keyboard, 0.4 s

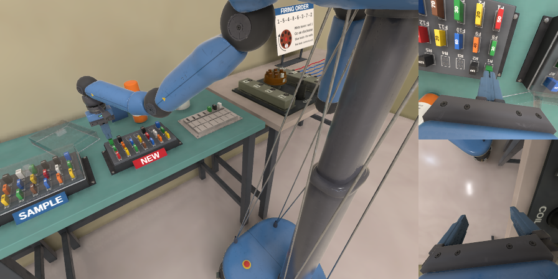R 636 567 1057, 0 100 0, -74 0 67, 94. L -471 516 764, 0 100 0, -83 0 -56, 1. Base. Camera 614, -4 60 80, 100 6 0

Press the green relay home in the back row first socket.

L> f9 x1
